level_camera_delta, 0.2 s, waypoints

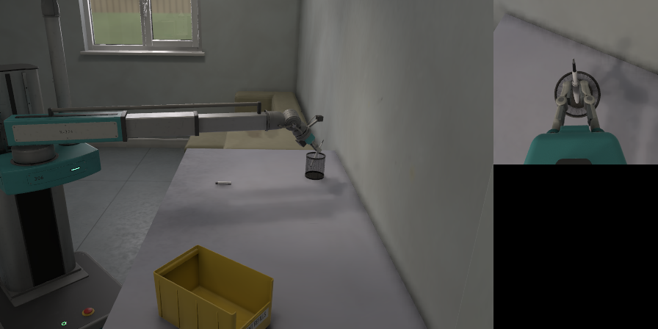R 300 580 1692, 62 72 31, 44 1 -90, 11. Camera 703, 0 36 93, 100 -1 0

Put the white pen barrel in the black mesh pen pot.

R500526500501500498497
